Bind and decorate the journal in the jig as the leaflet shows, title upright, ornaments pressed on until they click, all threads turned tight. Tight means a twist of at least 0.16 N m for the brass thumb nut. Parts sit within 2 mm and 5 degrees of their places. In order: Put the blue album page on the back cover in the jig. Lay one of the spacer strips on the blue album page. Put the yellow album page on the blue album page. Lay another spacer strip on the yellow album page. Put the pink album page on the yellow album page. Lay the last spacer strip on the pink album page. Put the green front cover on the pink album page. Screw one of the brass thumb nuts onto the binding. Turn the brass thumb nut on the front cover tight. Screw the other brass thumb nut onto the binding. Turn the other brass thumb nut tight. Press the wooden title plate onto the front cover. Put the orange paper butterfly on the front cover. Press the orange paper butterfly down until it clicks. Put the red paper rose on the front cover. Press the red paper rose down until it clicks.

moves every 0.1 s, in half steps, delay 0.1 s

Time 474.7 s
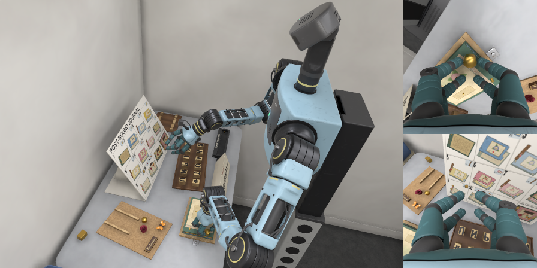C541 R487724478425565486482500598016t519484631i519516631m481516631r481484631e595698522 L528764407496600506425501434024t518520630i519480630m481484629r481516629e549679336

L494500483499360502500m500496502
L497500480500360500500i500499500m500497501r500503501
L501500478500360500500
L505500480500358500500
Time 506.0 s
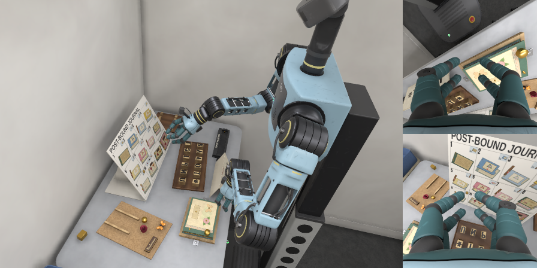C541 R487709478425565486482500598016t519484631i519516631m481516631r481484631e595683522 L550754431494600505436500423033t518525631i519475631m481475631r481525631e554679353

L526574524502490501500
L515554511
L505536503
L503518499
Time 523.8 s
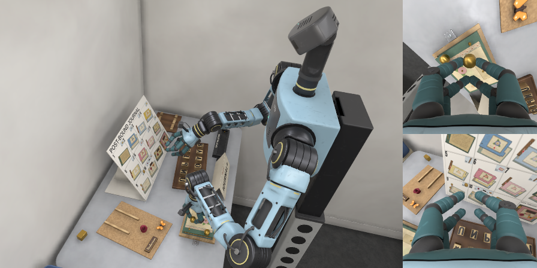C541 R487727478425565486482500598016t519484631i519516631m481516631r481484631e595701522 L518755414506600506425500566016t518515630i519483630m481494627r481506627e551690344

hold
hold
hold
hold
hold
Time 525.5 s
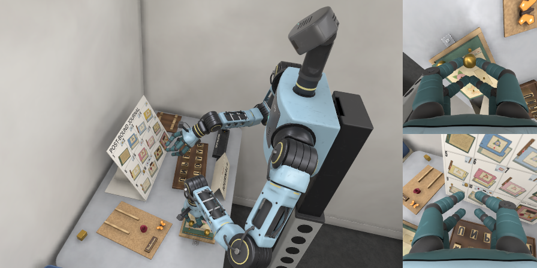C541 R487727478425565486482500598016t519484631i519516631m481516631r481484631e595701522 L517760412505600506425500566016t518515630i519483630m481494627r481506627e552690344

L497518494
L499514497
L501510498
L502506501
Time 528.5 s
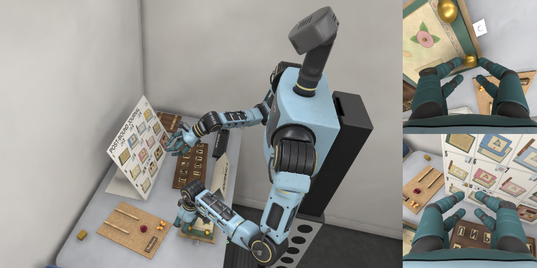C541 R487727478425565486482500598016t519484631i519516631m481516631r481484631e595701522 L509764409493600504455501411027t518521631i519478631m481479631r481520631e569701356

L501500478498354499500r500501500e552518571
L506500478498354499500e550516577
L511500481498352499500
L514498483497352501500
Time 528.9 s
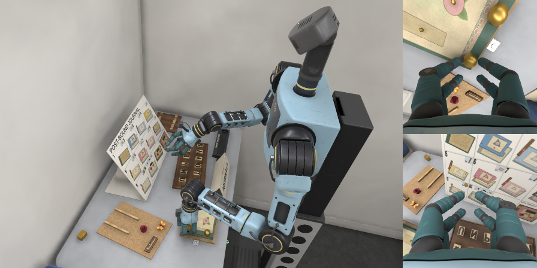C541 R487727478425565486482500598016t519484631i519516631m481516631r481484631e595701522 L509764405494600498540500409027t518521631i519478631m481479631r481521631e578704368

L519498488499352502500
L521498491499354502500
L522500494497354501500e528490585
L523500499497354501500e515492559
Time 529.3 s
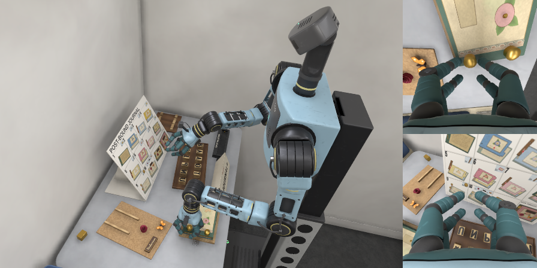C541 R487727478425565486482500598016t519484631i519516631m481516631r481484631e595701522 L512764403498600493596500474027t518521631i519478631m481479631r481521631e585705383

L523498504498352499500e507494532
L521498507500352500500e502498513
L518498513500352500500e498500499
L516500516499354502500e499502495
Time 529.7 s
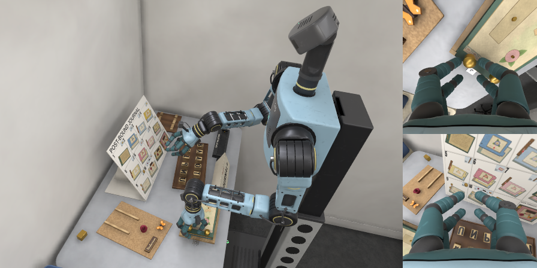C541 R487727478425565486482500598016t519484631i519516631m481516631r481484631e595701522 L516764404505600494581500558027t518521631i519478631m481479631r481521631e588704391

L512500519497354501500e498502499
L507500520500354500500e500500504
L502498522500352500500e497500498
L498498520500360500500e498500496
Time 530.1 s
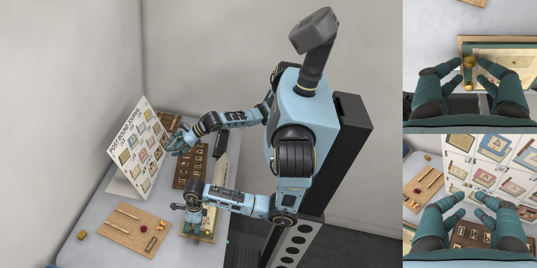C541 R487727478425565486482500598016t519484631i519516631m481516631r481484631e595701522 L517764407508600499507500600027t518521631i519478631m481479631r481521631e588704390

L499500513500402500500e498500496
L501500507500448500500
hold
hold
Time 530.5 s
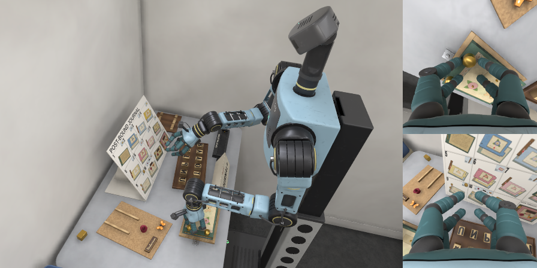C541 R487727478425565486482500598016t519484631i519516631m481516631r481484631e595701522 L517764409507600503454501589027t518521631i519478631m481479631r481521631e587704390

hold
L501500498500502500500t500495500i500504500m500505500r500495500
hold
L501500498500504500500m500505500
L503500499502506501500t500497500i500504500r500497500
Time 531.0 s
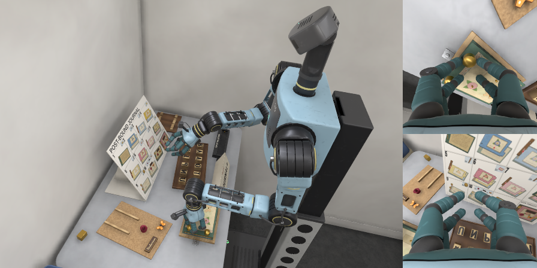C541 R487727478425565486482500598016t519484631i519516631m481516631r481484631e595701522 L517764409507600503454501589021t518518631i519480631m481482631r481519631e587704390

L503500499502512501500t500495499i500507498m500507498r500493498
L504500498500518500500t500490496i500515494m500514494r500486494
L503500495500534500500t500487494i500522491m500520491r500480491
L503498490500552500500t500489495i500519492m500513494r500487494
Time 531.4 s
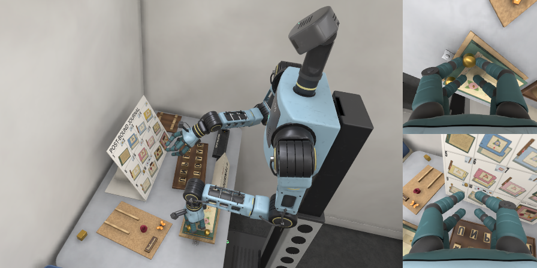C541 R487727478425565486482500598016t519484631i519516631m481516631r481484631e595701522 L517764409507600503460500591018t518516631i519482631m481489629r481512629e587704389

L503498486500584500500t500489496i500518493m500508497r500492497
L501498482500614500500t500490497i500517494m500506498r500494498e470506419
L498498478500632500500e461502407
L494498478500640500500t500491497i500515494m500505498r500495498e455496405
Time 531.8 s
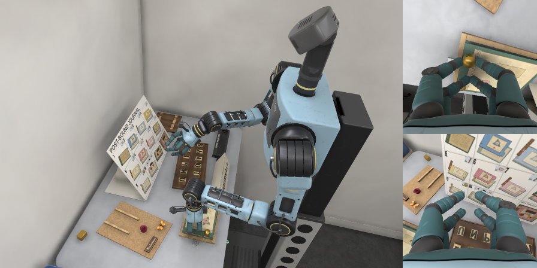C541 R487727478425565486482500598016t519484631i519516631m481516631r481484631e595701522 L517764407508600499503501600016t518515630i519482631m481494627r481506627e585705381

L490498481503640499500t500493498i500513496m500502499r500498499e451490412
L487500483503642499500t500494498i500509497m500499500r500501500
L482500487501642498500t500496499i500507498m500497501r500503501
L480500491500642500500t500497499i500505498m500496501r500504501
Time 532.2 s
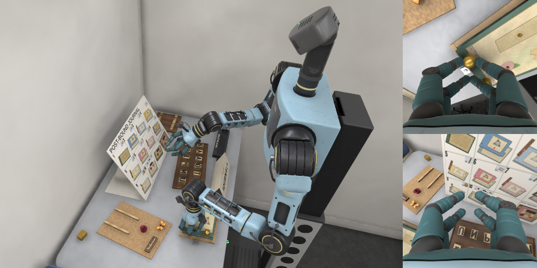C541 R487727478425565486482500598016t519484631i519516631m481516631r481484631e595701522 L516764404505600494576500565017t518516631i519482631m481493628r481507628e577704365

L480498495500642500500i500504499m500496502r500504502
L479498500503642499500m500497501
L481498505503640499500t500494498i500508498m500502500r500498500
L482500511501640498500t500493498i500509497m500504499r500496499
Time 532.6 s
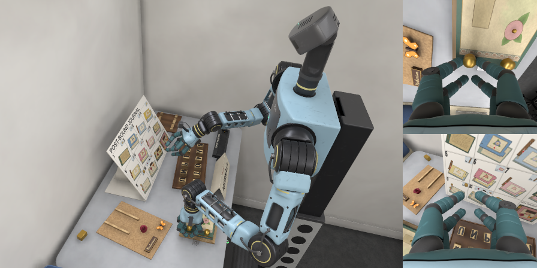C541 R487727478425565486482500598016t519484631i519516631m481516631r481484631e595701522 L512764403499600492599500485018t518517631i519482631m481490629r481511629e567700354

L485500514500640500500
L488498516500642500500t500494498i500507497m500501499r500499499
L492498518502642501500t500495498i500505498m500498500r500502500
L495498520501640498500t500496499i500504499m500496501r500504501
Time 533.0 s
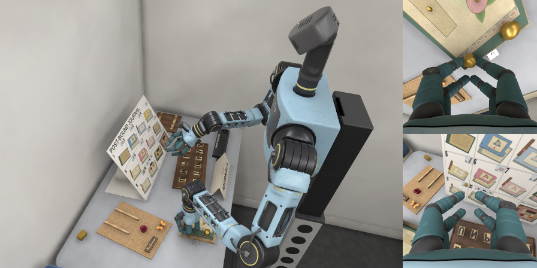C541 R487727478425565486482500598016t519484631i519516631m481516631r481484631e595701522 L509764405493600495554500416017t518516631i519483631m481493629r481508629e558694347

L500498521501640498500t500497499i500504499
L504498521501640498500t500494499i500508498m500501500r500499500
L510498519500642500500t500493498i500510497m500504499r500496499
L513498517500642500500m500505498r500495498
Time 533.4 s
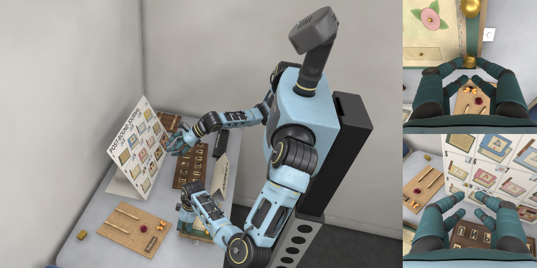C541 R487727478425565486482500598016t519484631i519516631m481516631r481484631e595701522 L508764409493600502473500404018t518516631i519482631m481490629r481511629e550689344

L517498514500642500500t500494498i500508497m500502499r500498499
L519498511501640498500t500496499i500506498m500498501r500502501
L521498507501640498500t500497499i500505499m500496502r500504502
L521498503501634498500i500504499m500495502r500505502
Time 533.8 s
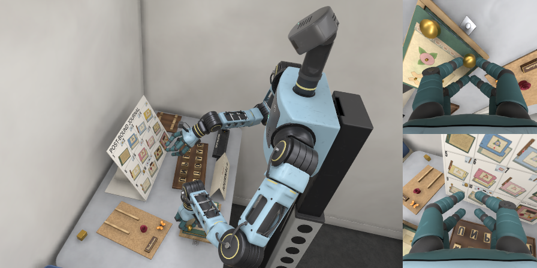C541 R487727478425565486482500598016t519484631i519516631m481516631r481484631e595701522 L511764411497600507410500457018t518516631i519482631m481493628r481508628e544685342

L516498500500594500500t500498499i500503499
L510498499500550500500m500497501r500503501
Li500503499m500498500r500503500
Li500504499m500499500r500501500
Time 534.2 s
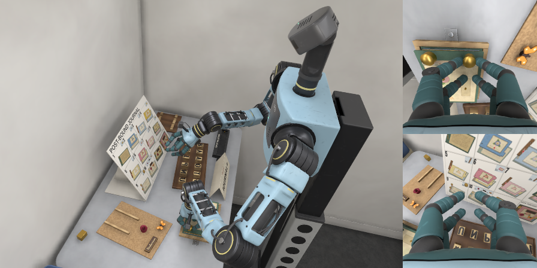C541 R487727478425565486482500598016t519484631i519516631m481516631r481484631e595701522 L514764412502600507402500517019t518517631i519481631m481488630r481512630e540682342

Lt500496499i500507498m500502499r500498499
L500500500500498500500i500506498m500503499r500496499
L500500500500494500500t500499500i500502500m500501500r500499500
L500498500500486500500t500501500i500498500m500498501r500503501
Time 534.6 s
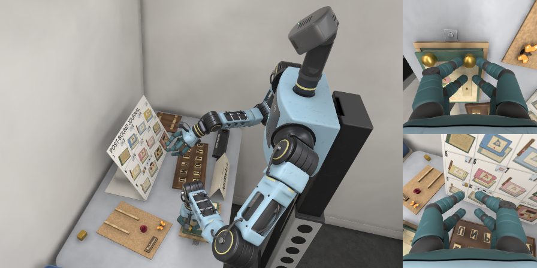C541 R487727478425565486482500598016t519484631i519516631m481516631r481484631e595701522 L514764412502600507402501518018t518516631i519482631m481489630r481512630e540682342

L497498501500466500500t500504500i500496500m500495501r500506501
L493498501500444500500t500505500i500495500m500493501r500507501
L488500498500412500500i500497500m500495500r500505500
L484500496499384502500i500499500m500494500r500504500
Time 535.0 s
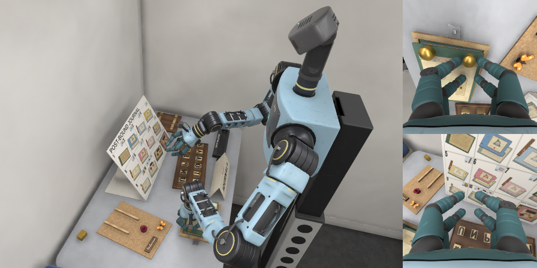C541 R487727478425565486482500598016t519484631i519516631m481516631r481484631e595701522 L513764412500600508400501496026t518520631i519478631m481484631r481517631e541682342

L483498493499364502500i500501500r500503500
L485498489499358502500
L488498484500356500500r500502501
L490500481500356500500
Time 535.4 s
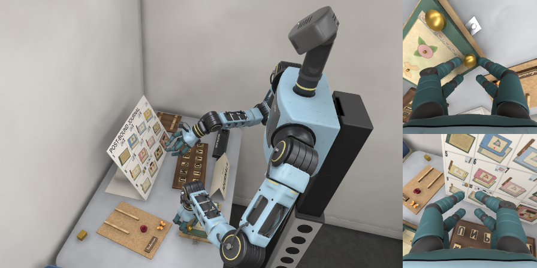C541 R487727478425565486482500598016t519484631i519516631m481516631r481484631e595701522 L509764410495600505433500426028t518522631i519478631m481480631r481520631e546686343

L495500481499356502500m500499500r500501500
L500500479499356502500
L505498480499356502500
L509498480499356502500
